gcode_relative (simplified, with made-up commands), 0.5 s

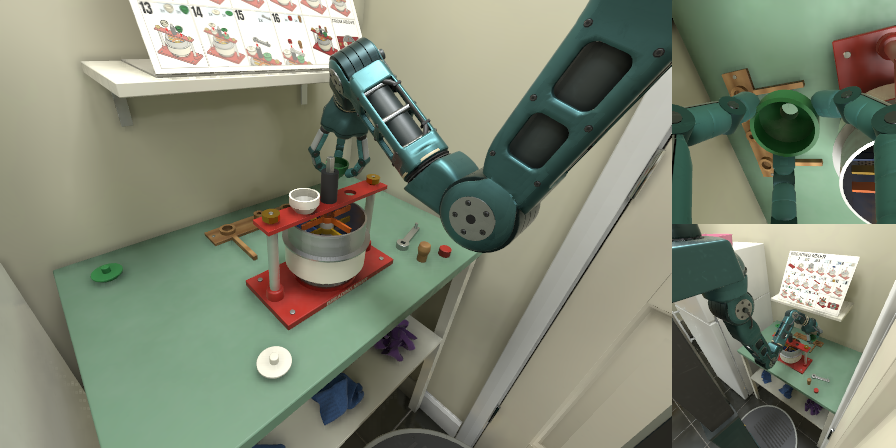R 521 -8 985, 30 -9 -95, -75 59 -29, 43, tips 0 -29 152, 27 16 152, -26 15 152. Base. Camera 1 360 1237, 68 -50 -53, -55 -83 6

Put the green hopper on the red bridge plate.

G91 G1 X-80.9 Y30.7 Z31.1 A0.7 B5.4 C-14.7 S28.5
